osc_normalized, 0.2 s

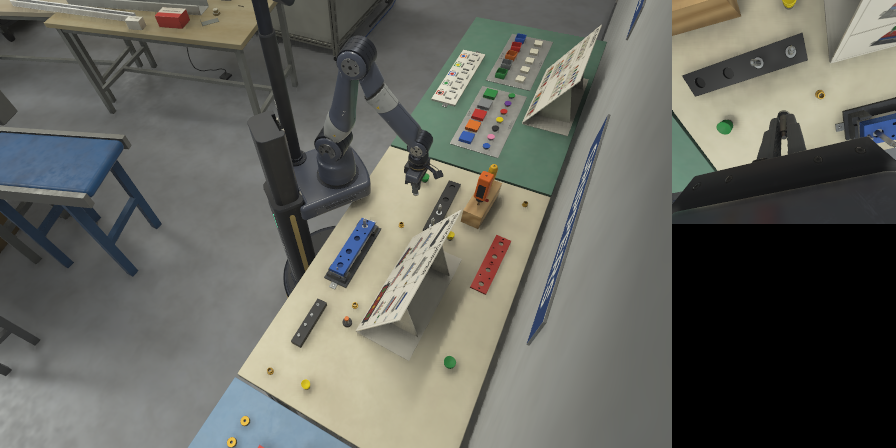R 275 -229 140, 1 0 -100, -79 -61 -1, 11. Base. Camera -300 -1100 1356, 17 57 -81, 92 -39 -9

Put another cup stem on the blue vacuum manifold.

[-0.282, -0.051, 0.050, 0.000, 0.000, 0.000, 1.00, 0.000, 0.000, 0.000]
